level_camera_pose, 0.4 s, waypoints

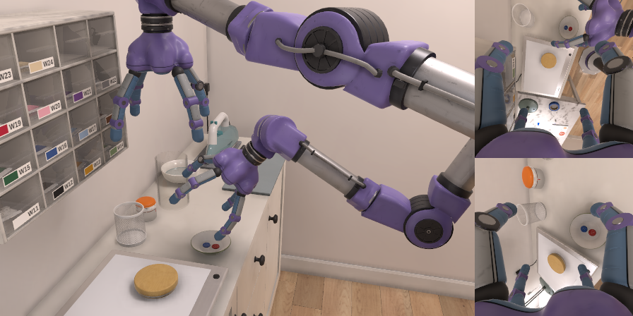R -87 552 991, -67 74 7, 45 48 -75, 184, tips 0 -102 179, 102 0 179, 0 102 179, -102 0 179. L -152 284 857, 0 100 1, 71 0 70, 195, tips 0 110 179, 110 0 179, 0 -110 179, -110 0 179. Camera 693, 0 39 92, 100 0 0
R478638498433574507545548425184t500500500i500500500m500500500r500500500 L462571464500600501571500570195t500500500i500500500m500500500r500500500

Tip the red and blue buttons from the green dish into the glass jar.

R474651498432573507545548425184
